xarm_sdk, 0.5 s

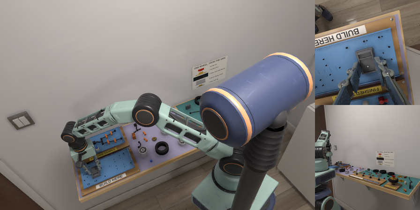R 541 372 53, -1 0 -100, 35 94 -1, 35. Base. Camera -163 458 1005, 57 -43 -70, -68 -72 -11
arm.set_servo_cartesian([540.6, 371.8, 53.1, -179.6, -0.4, 159.7])
arm.set_gripper_position(213)
base.move(0.0, 0.0, 0.0)

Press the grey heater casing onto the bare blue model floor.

arm.set_servo_cartesian([538.9, 370.4, 27.1, -178.1, -1.2, 159.7])
arm.set_gripper_position(142)
base.move(-0.2, -0.1, 0.0)
